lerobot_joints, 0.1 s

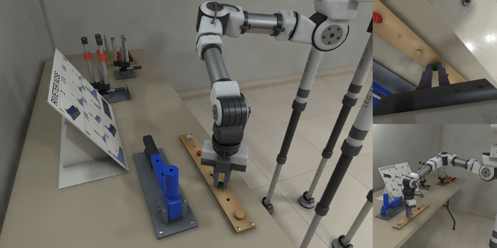R joints 17 96 -110 104 -89 70 23, 649 264 790, 0 0 -100, -90 44 0, 15. Torso joints 631. Base. Camera 856 709 1293, -20 -81 -55, -97 22 2
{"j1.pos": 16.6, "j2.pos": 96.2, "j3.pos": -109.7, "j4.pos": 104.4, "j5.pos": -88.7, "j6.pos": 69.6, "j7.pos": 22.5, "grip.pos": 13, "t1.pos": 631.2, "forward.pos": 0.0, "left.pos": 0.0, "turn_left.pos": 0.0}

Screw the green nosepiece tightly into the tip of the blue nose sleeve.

{"j1.pos": 16.9, "j2.pos": 98.2, "j3.pos": -106.8, "j4.pos": 103.9, "j5.pos": -85.9, "j6.pos": 71.9, "j7.pos": 0.6, "grip.pos": 7, "t1.pos": 631.3, "forward.pos": 0.0, "left.pos": 0.0, "turn_left.pos": 0.0}
